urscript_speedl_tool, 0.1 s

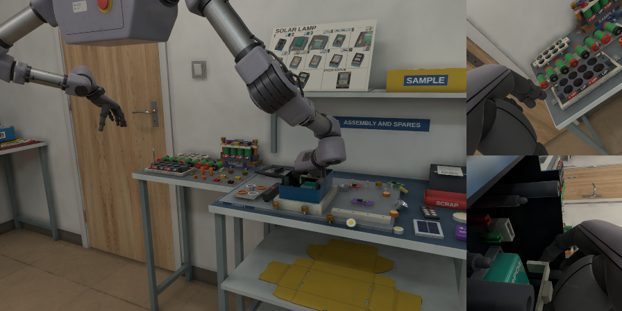R 255 367 1172, 35 67 66, -83 -10 54, 45, tips 15 5 124, 24 84 125, 5 45 63, -12 43 56, -28 41 51. L -497 203 1416, 0 100 0, -47 0 -88, 96, tips 15 12 123, 26 -105 124, 5 -106 125, -16 -106 122, -40 -102 103. Base. Camera 451, -1 23 97, 100 3 0

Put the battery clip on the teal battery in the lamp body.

speedl(in_tool([0.000, 0.000, 0.000, 0.00, 0.00, 0.00]), a=5) # right
rq_move(176) # right
set_thumb([0.000, 0.000, 0.000]) # right
set_index([0.000, 0.000, 0.000]) # right
set_middle([0.000, 0.000, 0.000]) # right
set_ring([0.000, 0.000, 0.000]) # right
set_little([0.000, 0.000, 0.000]) # right
speedl(in_tool([0.000, 0.000, 0.000, 0.00, 0.00, 0.00]), a=5) # left
rq_move(0) # left
set_thumb([0.000, 0.000, 0.000]) # left
set_index([0.000, 0.000, 0.000]) # left
set_middle([0.000, 0.000, 0.000]) # left
set_ring([0.000, 0.000, 0.000]) # left
set_little([0.000, 0.000, 0.000]) # left
set_base([0.000, 0.000, 0.00])
